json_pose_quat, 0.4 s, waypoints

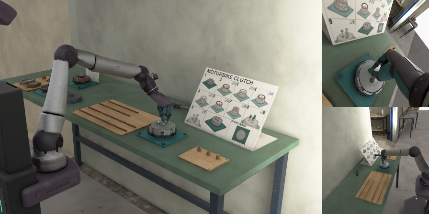R 593 -129 77, 0 0 -100, 37 -93 0, 0, tips 15 36 125, 17 56 126, 6 44 68, -10 40 59, -21 40 54. Base. Camera -635 -1314 787, 66 66 -36, 70 -71 0
{"arm": {"position": [0.593, -0.129, 0.077], "rotation": [0.002, 0.982, 0.189, 0.002], "gripper": 0.000, "thumb": [0.015, 0.036, 0.125], "index": [0.017, 0.056, 0.126], "middle": [0.006, 0.044, 0.068], "ring": [-0.010, 0.040, 0.059], "little": [-0.021, 0.040, 0.054]}, "base": [0.000, 0.000, 0.000]}

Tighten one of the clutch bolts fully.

{"arm": {"position": [0.592, -0.128, 0.067], "rotation": [0.000, 0.982, 0.189, 0.000], "thumb": [0.016, 0.053, 0.119], "index": [0.019, 0.041, 0.120], "middle": [0.006, 0.044, 0.064], "ring": [-0.010, 0.041, 0.057], "little": [-0.021, 0.041, 0.051]}}
